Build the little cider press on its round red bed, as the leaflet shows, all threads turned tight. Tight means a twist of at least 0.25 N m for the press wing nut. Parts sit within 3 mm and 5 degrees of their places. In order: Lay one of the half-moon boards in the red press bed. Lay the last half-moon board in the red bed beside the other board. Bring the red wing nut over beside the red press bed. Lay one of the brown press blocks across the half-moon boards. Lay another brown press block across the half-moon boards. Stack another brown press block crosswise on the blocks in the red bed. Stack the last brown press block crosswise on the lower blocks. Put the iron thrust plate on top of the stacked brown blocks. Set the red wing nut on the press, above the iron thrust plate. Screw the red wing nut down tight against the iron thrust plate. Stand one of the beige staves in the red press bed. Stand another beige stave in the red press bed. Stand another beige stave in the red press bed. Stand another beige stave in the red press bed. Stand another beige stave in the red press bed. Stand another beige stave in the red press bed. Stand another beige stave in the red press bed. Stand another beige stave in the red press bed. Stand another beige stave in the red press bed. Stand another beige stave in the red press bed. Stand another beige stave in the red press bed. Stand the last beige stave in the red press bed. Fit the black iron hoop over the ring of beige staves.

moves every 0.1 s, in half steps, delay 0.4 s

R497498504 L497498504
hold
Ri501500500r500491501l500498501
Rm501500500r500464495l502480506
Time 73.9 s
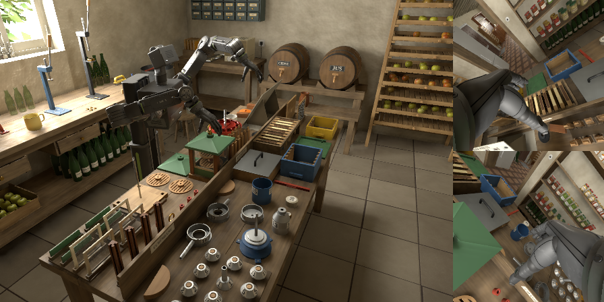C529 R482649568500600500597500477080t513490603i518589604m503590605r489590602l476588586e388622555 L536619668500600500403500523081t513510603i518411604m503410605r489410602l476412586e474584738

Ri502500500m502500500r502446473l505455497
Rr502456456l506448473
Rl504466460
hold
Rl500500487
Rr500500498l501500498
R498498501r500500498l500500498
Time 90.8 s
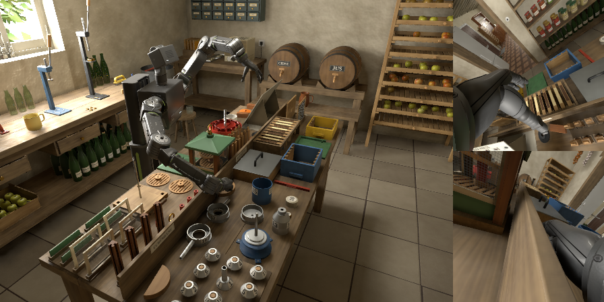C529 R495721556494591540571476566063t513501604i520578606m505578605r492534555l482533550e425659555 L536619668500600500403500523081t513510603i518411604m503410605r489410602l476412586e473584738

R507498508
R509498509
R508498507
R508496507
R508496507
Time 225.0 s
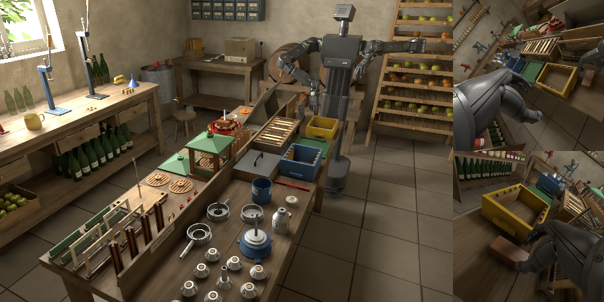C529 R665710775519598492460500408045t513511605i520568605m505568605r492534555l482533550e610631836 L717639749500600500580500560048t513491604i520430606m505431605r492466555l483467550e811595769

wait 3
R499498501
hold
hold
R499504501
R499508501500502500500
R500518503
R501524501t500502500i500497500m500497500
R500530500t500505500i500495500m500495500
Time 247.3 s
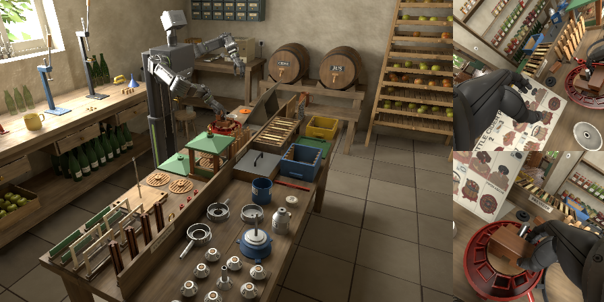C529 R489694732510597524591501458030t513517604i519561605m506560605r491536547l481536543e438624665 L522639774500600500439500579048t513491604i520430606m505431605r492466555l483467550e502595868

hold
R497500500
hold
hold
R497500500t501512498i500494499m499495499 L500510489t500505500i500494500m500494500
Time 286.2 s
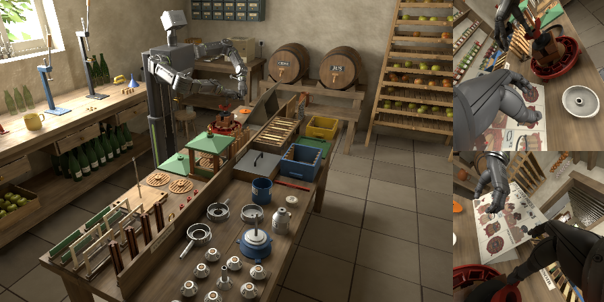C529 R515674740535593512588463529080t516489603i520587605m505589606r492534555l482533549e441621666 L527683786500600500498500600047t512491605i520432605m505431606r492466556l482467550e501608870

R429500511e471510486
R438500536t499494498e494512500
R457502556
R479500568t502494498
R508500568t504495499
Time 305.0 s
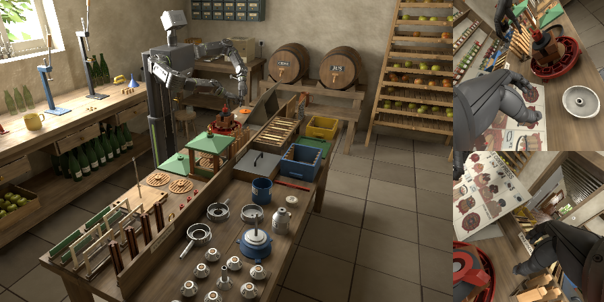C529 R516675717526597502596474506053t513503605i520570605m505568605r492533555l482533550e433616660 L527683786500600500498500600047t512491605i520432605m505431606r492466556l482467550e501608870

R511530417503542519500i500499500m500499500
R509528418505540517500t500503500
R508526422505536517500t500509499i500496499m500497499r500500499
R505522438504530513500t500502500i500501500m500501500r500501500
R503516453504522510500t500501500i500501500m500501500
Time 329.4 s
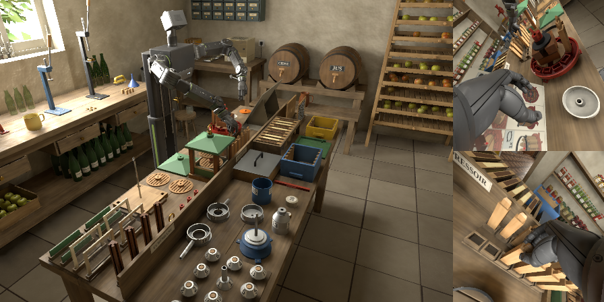C529 R509696665500600500589500455010t513528604i520552605m504551605r492534549l482533544e426611656 L527683786500600500498500600047t512491605i520432605m505431606r492466556l482467550e501608870

R438474625501454501500
R433486635501454501500e489496497
R432494639501452501500e500498500
R429498641500452500500e513500505
R430500643501452501500
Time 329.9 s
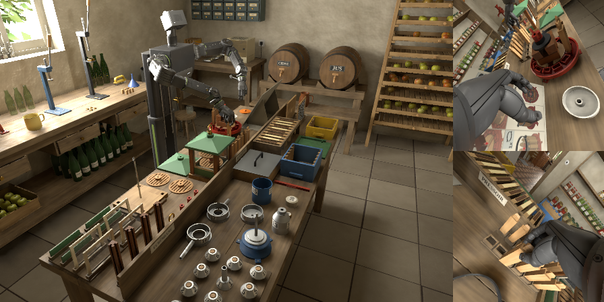C529 R503684676501600499595499470010t513528604i520552605m504551605r492535548l482534543e419606654 L527683786500600500498500600047t512491605i520432605m505431606r492466556l482467550e501608870

R429500641501452501500
R431500637501454501500
R435500630501456501500
R445500608501464501500
R458500582503472500500e536508516
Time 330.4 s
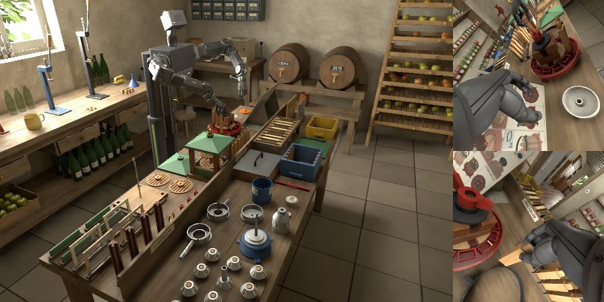C529 R491682702500600499600500501010t513528604i520552605m504551605r492535548l482534543e419606653 L527683786500600500498500600047t512491605i520432605m505431606r492466556l482467550e501608870

R474500548
hold
hold
R494498503500498500500
hold
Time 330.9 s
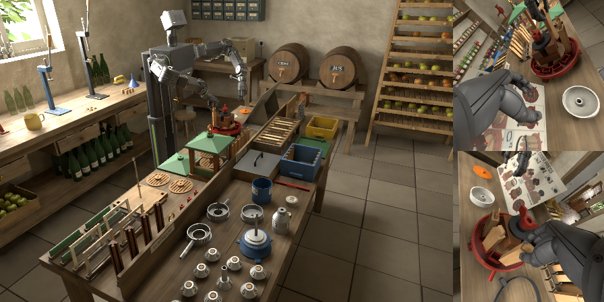C529 R480682725500600499596500528010t513528604i520552605m504551605r492535548l482534543e426609656 L527683786500600500498500600047t512491605i520432605m505431606r492466556l482467550e501608870

hold
R499500501500498500500
R501502501501496499500t501519493i498490496m501490496r500501499l500501499
R501504501503494500500
R503506500503492500500
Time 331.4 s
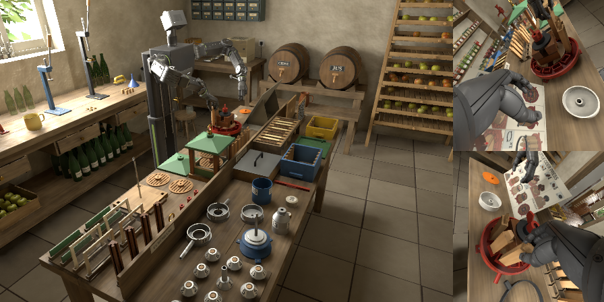C529 R478682728500600500595500531010t513528604i520552605m504551605r492535548l482534543e428608657 L527683786500600500498500600047t512491605i520432605m505431606r492466556l482467550e501608870

R503508500
R500510500501494499500
R499514501
R497518500500498500500
R497522500
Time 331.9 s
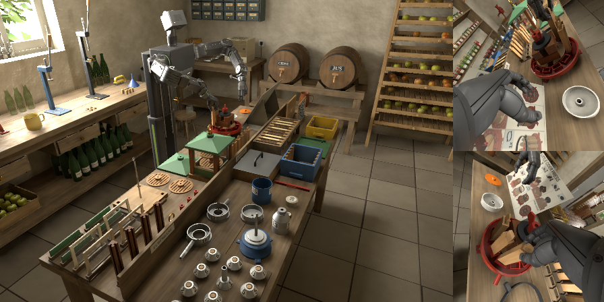C529 R479683728500600501594500535010t513528604i519551605m506551605r492536547l482535542e428608657 L527683786500600500498500600047t512491605i520432605m505431606r492466556l482467550e501608870

R497528500
R497530500
R497524500t503520492
R497516500
hold
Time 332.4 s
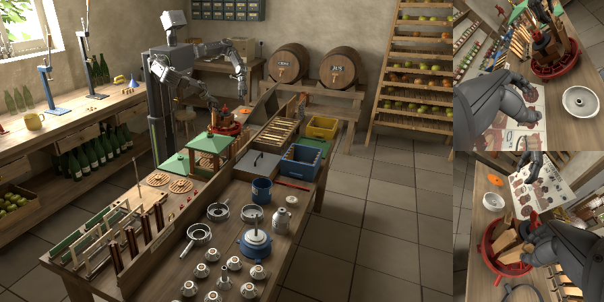C529 R479686729500600501593499536010t512528604i519551605m506551605r492536547l482535542e428610657 L527683786500600500498500600047t512491605i520432605m505431606r492466556l482467550e501608870

hold
hold
hold
R497504500
R497500500t504520492i499492497m498490495
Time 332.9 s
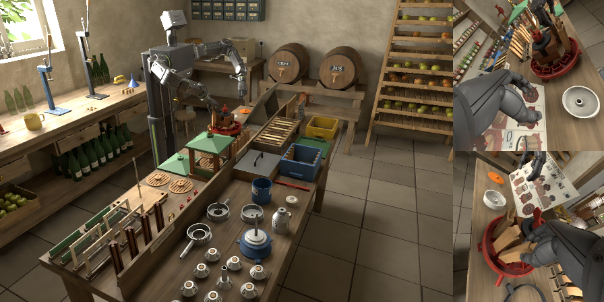C529 R479689729500600501593499536010t512528604i519551604m506551605r492536547l482535542e428613657 L527683786500600500498500600047t512491605i520432605m505431606r492466556l482467550e501608870

R497494500
R497488500
R497484500
R497484500
hold
R497494500
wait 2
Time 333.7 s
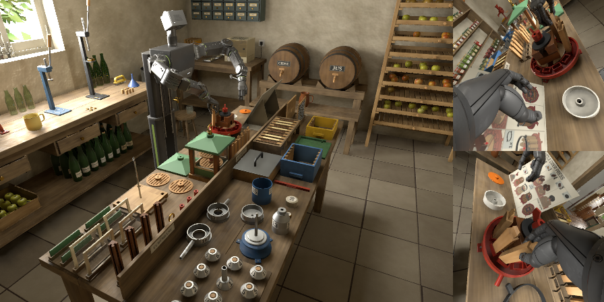C529 R479687729500600501593500536010t513528604i519552605m505551605r492536547l482535542e428612657 L527683786500600500498500600047t512491605i520432605m505431606r492466556l482467550e501608870

hold
R497500500496498498500
R497502503493498498500
R497504503487496495500
R498508504486494494500
R497510503487496495500e521500511
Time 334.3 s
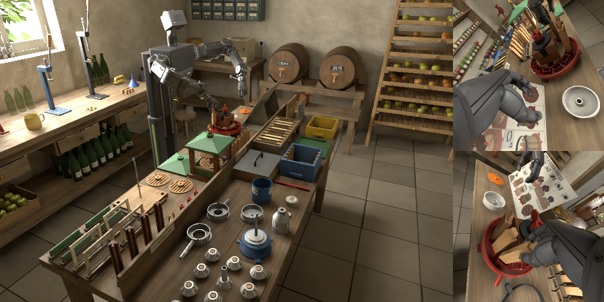C529 R479686729500600501593500536010t513528604i519552605m505551605r492536547l482535542e428611657 L527683786500600500498500600047t512491605i520432605m505431606r492466556l482467550e501608870

R497512503490496495500e518504511
R497514503
R497516500
R497522500
R497526500
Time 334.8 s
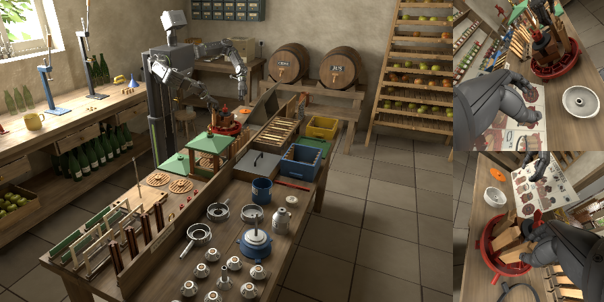C529 R479688729502600494592500539010t513528604i519552605m505551605r492536547l482535542e430612658 L527683786500600500498500600047t512491605i520432605m505431606r492466556l482467550e501608870

R497524500
R497520500
hold
hold
hold
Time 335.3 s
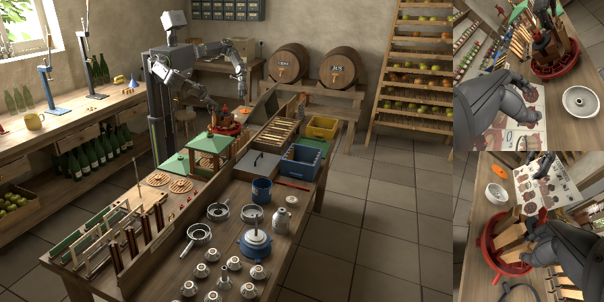C529 R479692729504600492592500540010t513528604i519552605m505550605r492536547l482535542e432614659 L527683786500600500498500600047t512491605i520432605m505431606r492466556l482467550e501608870

hold
Rt501515495i500493498m500493497
Rt500505498i500498499m500497499
Rt500499500i500501500m500501500
R497502500t500499500i499502500m500502500
R497494500t500499500i500502500m500503500
R497482500t500499500i500503500m500504501
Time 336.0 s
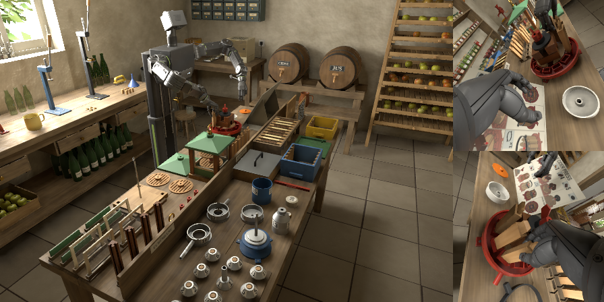C529 R479693729504600492592500540011t513527604i519552605m505550605r492536547l482535542e432616660 L527683786500600500498500600047t512491605i520432605m505431606r492466556l482467550e501608870

R497462500t500496500i500504501m500507501r500499501l500500501
R499446499r500498503l501498502
R502438485500506500500i501502500r500499505l500499503e489448491
R509442465501512501500t500497500i501502500m500502500r500499504l500498505
R520460433501522501500i501502500m500502500
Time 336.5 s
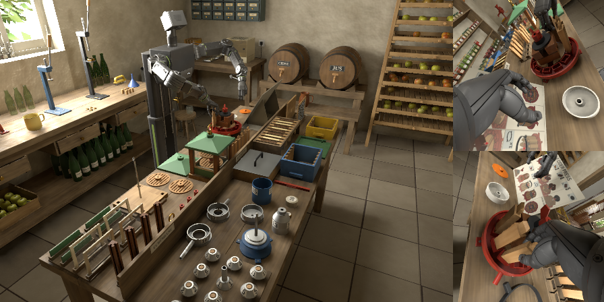C529 R479692729504600492592500540017t513525604i519555605m505554605r492536547l482535542e432616660 L527683786500600500498500600047t512491605i520432605m505431606r492466556l482467550e501608870

R530480402504532502500r500500502l500500503
R539496377504542502500i500501500r500500502l501500501
R543504360504546502500l501500501e441488478
R544508353503548500500r500500502l500500501
R545510350504550499500l500500501
